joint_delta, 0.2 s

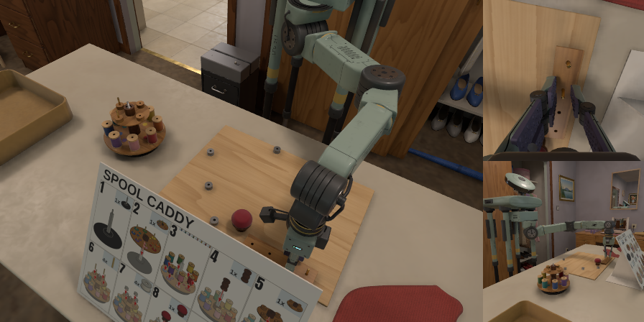R joints -57 97 90 63 84 93 74, 813 274 50, 0 0 -100, 99 17 0, 20. Torso joints 592. Base. Camera 1168 325 709, -60 -32 -73, -52 85 5

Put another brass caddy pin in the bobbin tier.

R499498501503501498498500 B500500500
